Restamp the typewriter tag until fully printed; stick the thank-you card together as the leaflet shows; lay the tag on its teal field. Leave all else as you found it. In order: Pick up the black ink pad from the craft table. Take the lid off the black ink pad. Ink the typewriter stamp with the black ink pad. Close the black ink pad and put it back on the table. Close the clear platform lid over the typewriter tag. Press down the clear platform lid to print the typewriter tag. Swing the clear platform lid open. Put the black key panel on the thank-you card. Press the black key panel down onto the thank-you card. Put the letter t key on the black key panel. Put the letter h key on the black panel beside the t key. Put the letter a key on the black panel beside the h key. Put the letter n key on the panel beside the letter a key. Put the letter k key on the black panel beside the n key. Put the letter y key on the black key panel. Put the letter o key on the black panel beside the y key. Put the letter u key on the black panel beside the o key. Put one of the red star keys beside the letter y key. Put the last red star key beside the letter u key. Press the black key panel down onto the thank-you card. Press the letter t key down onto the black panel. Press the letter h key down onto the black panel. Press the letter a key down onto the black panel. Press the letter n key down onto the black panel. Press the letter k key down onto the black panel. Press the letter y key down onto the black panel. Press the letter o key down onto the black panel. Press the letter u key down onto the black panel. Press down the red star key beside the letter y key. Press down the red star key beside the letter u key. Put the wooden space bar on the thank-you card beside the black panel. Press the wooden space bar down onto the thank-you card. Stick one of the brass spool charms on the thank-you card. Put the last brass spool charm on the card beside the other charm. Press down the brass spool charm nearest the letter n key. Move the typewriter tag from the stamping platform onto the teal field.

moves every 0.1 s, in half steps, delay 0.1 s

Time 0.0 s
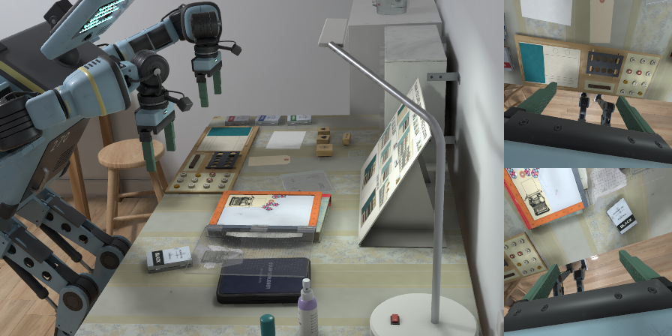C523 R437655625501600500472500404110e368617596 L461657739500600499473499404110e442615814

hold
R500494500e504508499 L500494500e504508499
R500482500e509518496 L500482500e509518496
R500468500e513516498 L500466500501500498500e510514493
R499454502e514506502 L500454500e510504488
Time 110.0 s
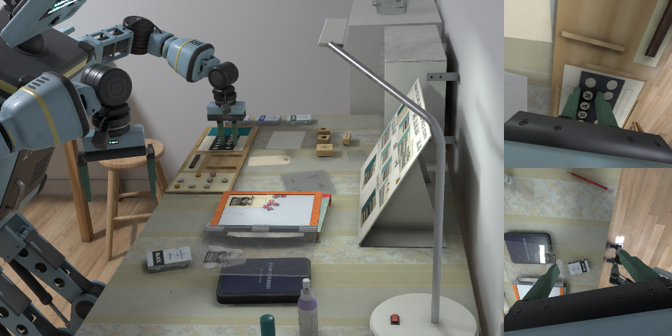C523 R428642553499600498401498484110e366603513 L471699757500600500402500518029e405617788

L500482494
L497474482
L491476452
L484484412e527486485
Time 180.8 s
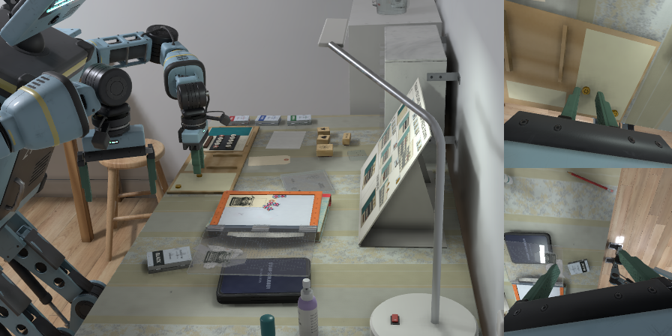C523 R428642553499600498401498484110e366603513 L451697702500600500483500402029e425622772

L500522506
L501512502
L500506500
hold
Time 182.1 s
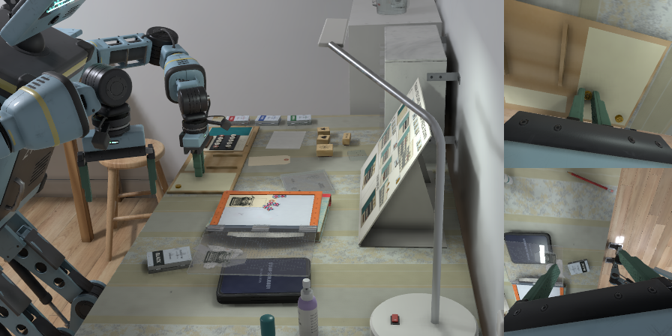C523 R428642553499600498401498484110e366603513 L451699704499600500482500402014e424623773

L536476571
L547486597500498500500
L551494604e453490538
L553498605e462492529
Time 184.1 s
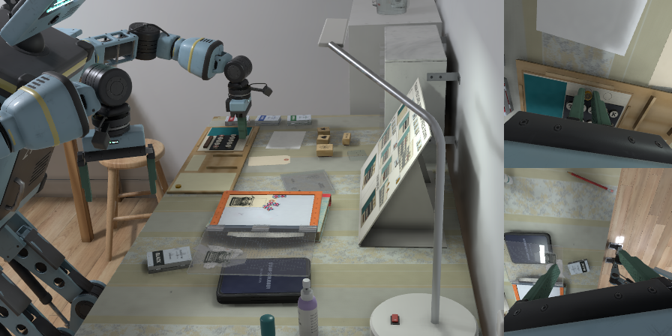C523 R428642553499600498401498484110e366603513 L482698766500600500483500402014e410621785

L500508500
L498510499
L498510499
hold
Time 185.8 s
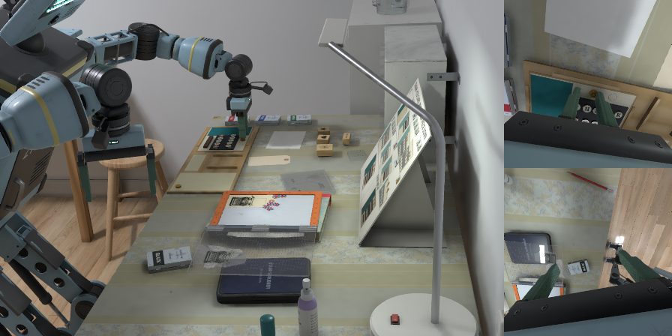C523 R428642553499600498401498484110e366603513 L482698770500600500484500401029e409622785

L501506502
L500506500
L500506500e502494499
L500506500
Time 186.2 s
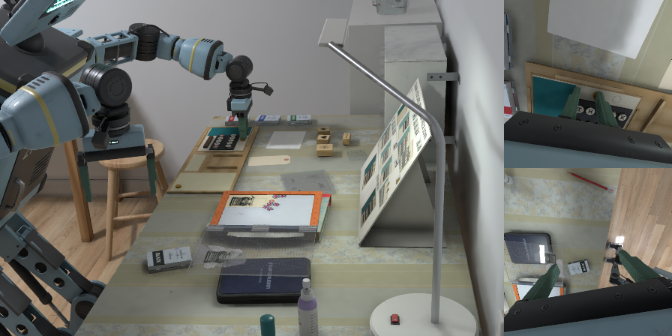C523 R428642553499600498401498484110e366603513 L483699771500600500484500401029e409622785

hold
hold
L499500502
L498492499
L493480488
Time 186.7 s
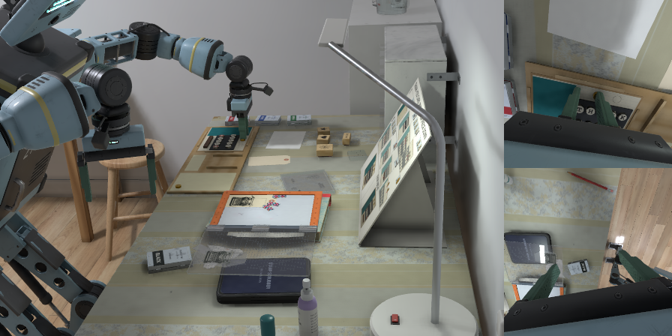C523 R428642553499600498401498484110e366603513 L483699771500600500483500401029e410621785

L484472470
L465476434
L448486399
L439494386
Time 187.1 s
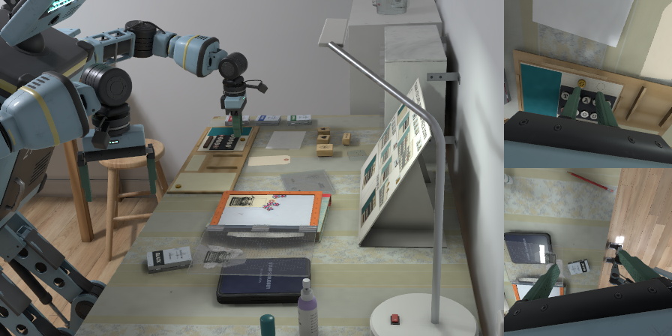C523 R428642553499600498401498484110e366603513 L477694760500600500483500401029e407620787

L436498383499502502500e505496497
L436500383e515494492
L437500381e528496483
L437500381
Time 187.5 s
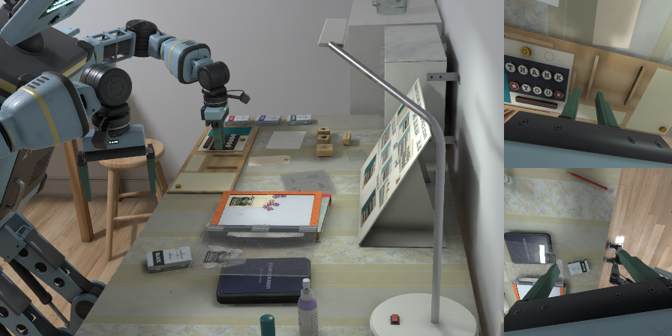C523 R428642553499600498401498484110e366603513 L463694734500600500483500402029e408619786

L438500384
L438500384
L440502385
L438504384e567510434
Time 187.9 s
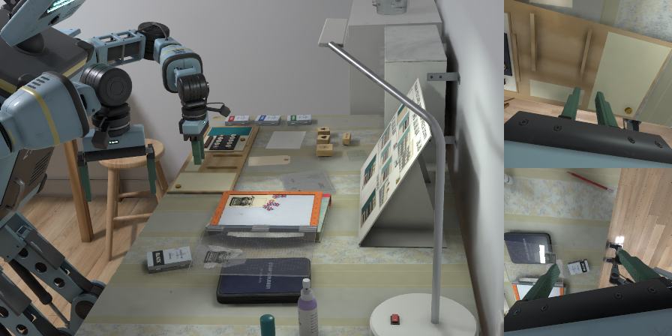C523 R428642553499600498401498484110e366603513 L450693708500600500482500402029e418621779

L443506389e568508424
L457512419e550512435
L472516452500500500500e531510459
L489510480e513504483
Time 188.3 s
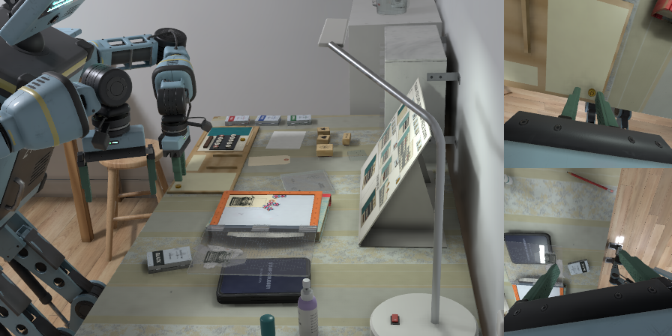C523 R428643553499600498401498484110e366603513 L438696688499600501482500402029e432623764

Le503502497
hold
hold
L500500500
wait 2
L499514502
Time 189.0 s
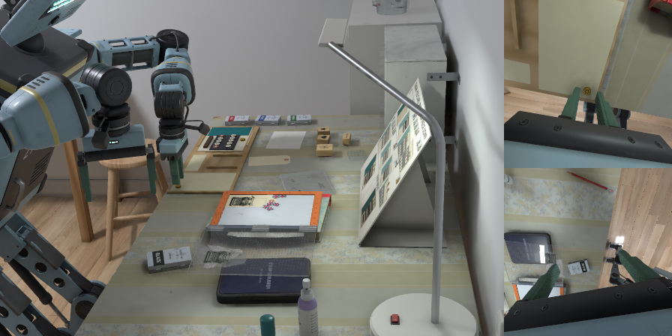C523 R428642553499600498401498484110e366603513 L438696686499600500483500402029e434624761

L499524504
L499522502
L500512500
L500506500
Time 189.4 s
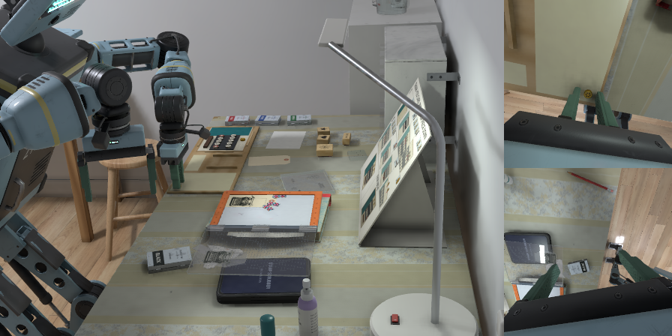C523 R428642553499600498401498484110e366603513 L438700687499600500483500402029e433626761

hold
hold
hold
L500500500500500500471
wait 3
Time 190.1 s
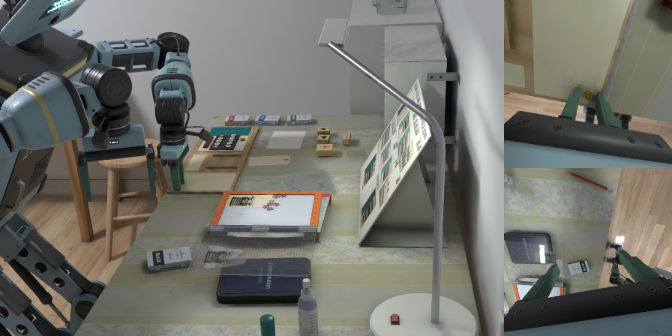C523 R428642553499600498401498484110e366603513 L438701687500600500483500402029e433626761

hold
hold
hold
hold
L501490502
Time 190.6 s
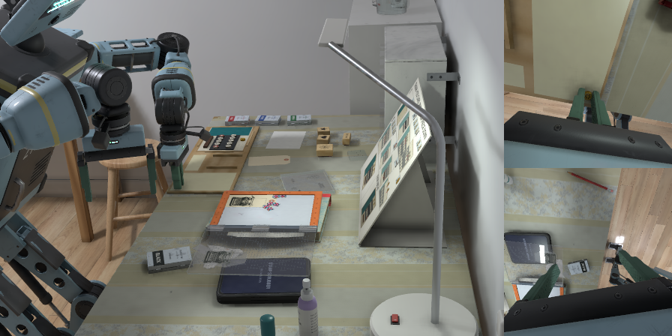C523 R428642553499600498401498484110e366603513 L438701687499600500483500402014e433626761

L504474507
L520468531
L541476566
L557486592
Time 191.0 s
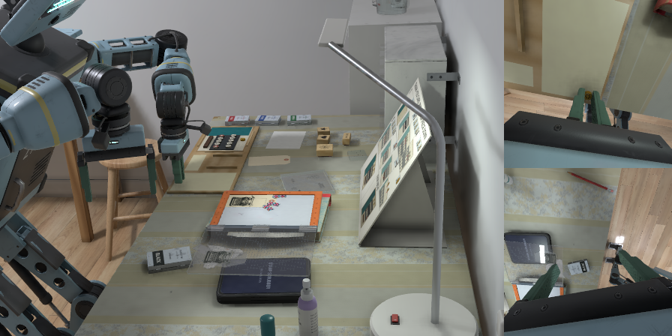C523 R428643553499600498401498484110e366603513 L440697689500600500482500402014e431624765

L559494598e442486564
L559498597e447486553
L561500597e455488541
L561500597
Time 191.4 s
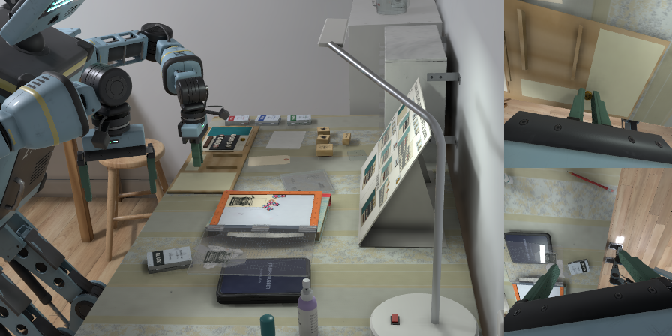C523 R428642554499600498401499484110e366603513 L452694710500600500482500402014e419621778

L559500597
L561500599
L561502599
L559504597500498500500
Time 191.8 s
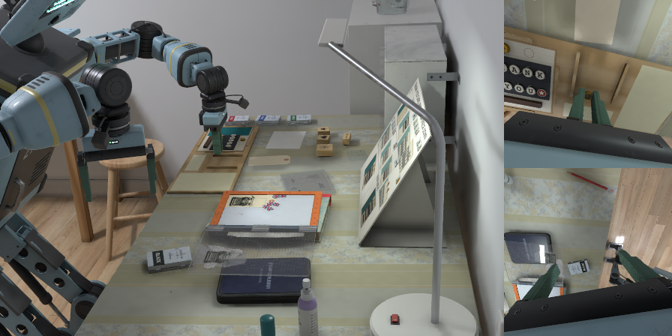C523 R428642553499600498401498484110e366603513 L466694732500600500483500402014e411620784

L559506597e498496501
L551510582
L535516552
L517516526
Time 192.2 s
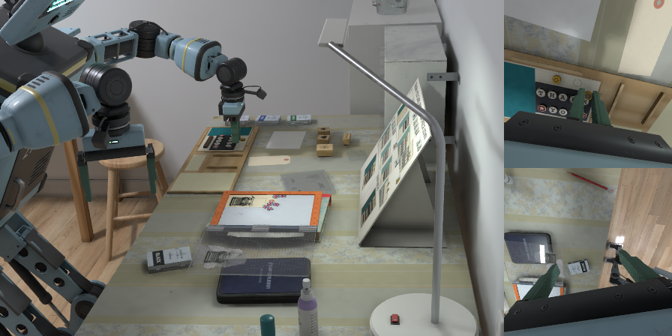C523 R428642554499600498401499484110e366603513 L478696753499600499484499401014e411620785

L505506510
hold
hold
hold
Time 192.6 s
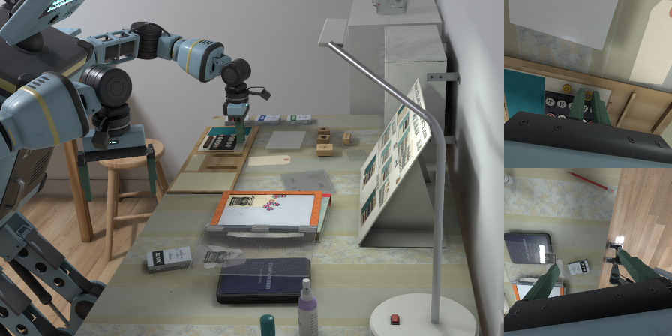C523 R428642553499600498401498484110e366603513 L480698756500600500483500401014e411621784

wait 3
L500506500
L500512500
L500512500
L500508500
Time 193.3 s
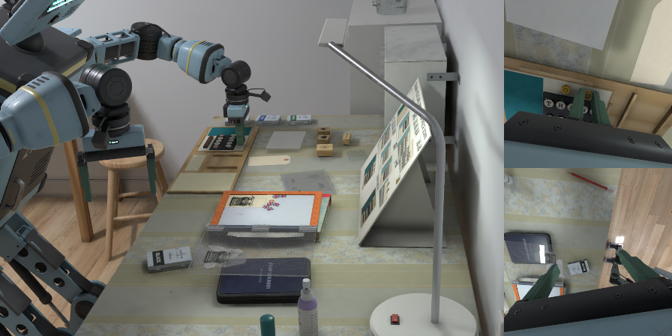C523 R428642553499600498401498484110e366603513 L480699756500600500483500401014e411621784

L500504500
hold
hold
L500500500500502500515
hold
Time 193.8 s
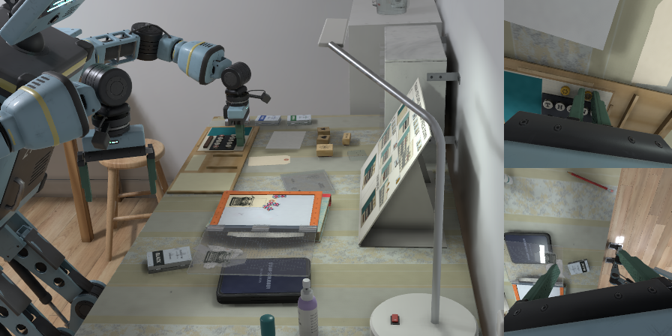C523 R428642553499600498401498484110e366603513 L480700756500600500483500401014e412621784

hold
hold
hold
L501492498
L500484494
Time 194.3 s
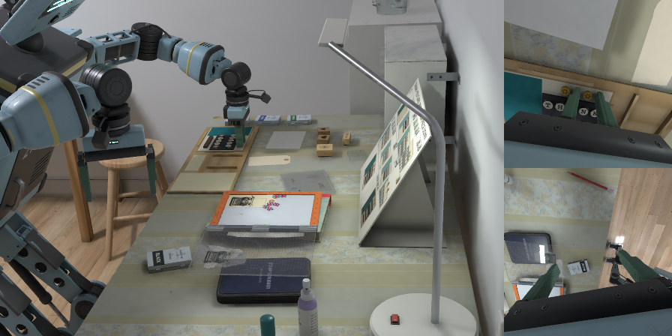C523 R428642553499600498401498484110e366603513 L480700756500600500483500402029e412621784

L497488480
L496496472
L495504480
L498508493
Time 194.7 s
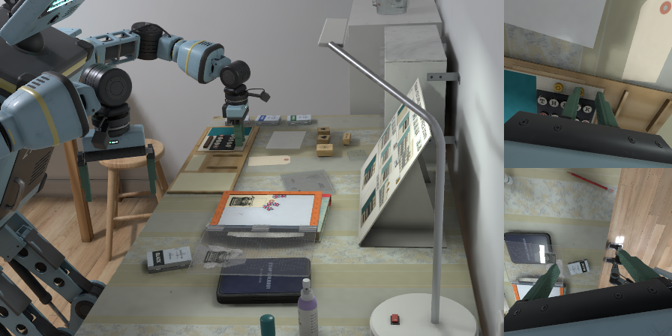C523 R428642553499600498401498484110e366603513 L480698752500600500483500402029e412621784

L501508498
L500506500
L500504500
L500506500
